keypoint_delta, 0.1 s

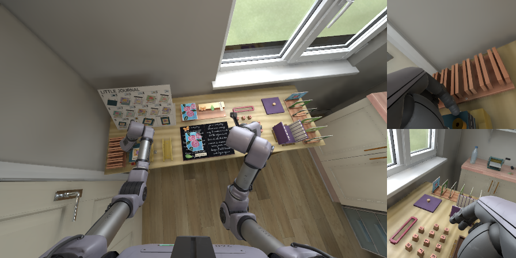R 234 571 237, -7 90 42, 98 0 17, 96, tips 15 -12 123, 26 105 124, 5 106 125, -16 106 122, -40 102 103. L -405 832 215, 1 100 1, 87 -1 49, 13, tips 15 -27 125, 22 -66 126, 5 -43 74, -11 -40 66, -27 -38 59. Base. Camera 1722, 0 93 37, 100 0 0

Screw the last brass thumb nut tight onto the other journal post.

R500500500500500500500500500 L501500502488500504511500491t500500500i500500500m500500500r500500499l500500500 B500500500
